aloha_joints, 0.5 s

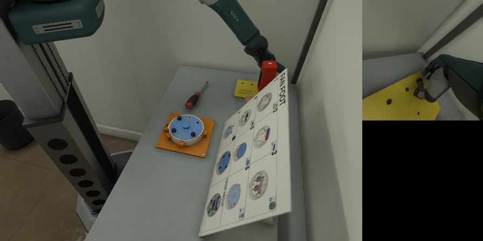R joints 2 99 41 3 0, 761 -5 19, 0 0 -100, 100 -3 0, 10, tips 17 29 107, 18 65 108, 6 43 74. Torso joints 839. Base. Camera 248 -704 632, 11 69 -71, 98 -21 -5
[0.029, 1.724, 0.714, 0.058, 0.000, 0.10, 0.017, 0.029, 0.107, 0.018, 0.065, 0.108, 0.006, 0.043, 0.074, 0.839, 0.000, 0.000, 0.000]

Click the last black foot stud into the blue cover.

[0.029, 1.762, 0.662, 0.074, 0.005, 0.03, 0.018, 0.034, 0.107, 0.019, 0.060, 0.108, 0.006, 0.043, 0.074, 0.839, 0.000, 0.000, 0.000]
